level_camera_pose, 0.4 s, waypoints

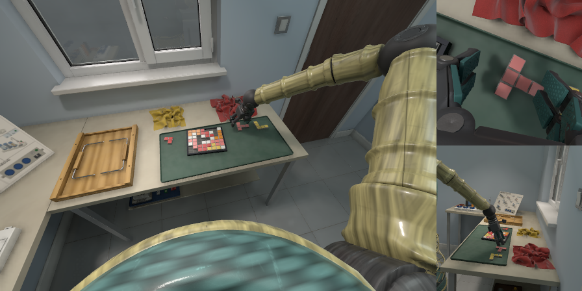R 126 639 762, -14 91 39, 95 0 32, 83. Camera 701, 0 75 66, 100 0 0
R531660440486591539595500532083

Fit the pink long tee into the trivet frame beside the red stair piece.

R539660443496591541599500511083
